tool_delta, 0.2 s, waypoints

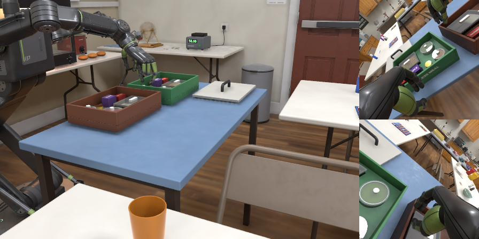R -136 299 1313, 0 100 -2, 90 -1 -43, 23, tips 15 28 124, 24 65 125, 6 65 125, -10 40 66, -21 39 60. L -237 305 1593, 1 100 0, -90 1 44, 22, tips 15 -28 124, 24 -66 125, 6 -65 125, -10 -40 66, -21 -39 59. Base. Camera 417, 0 34 94, 100 1 0

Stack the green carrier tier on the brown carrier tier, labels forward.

R503503502500500499501t500500500i500500500m500501500r500500500l501500499 L497497503500500500501t500500500i500500500m500500500r500500499l500500499 B584566501
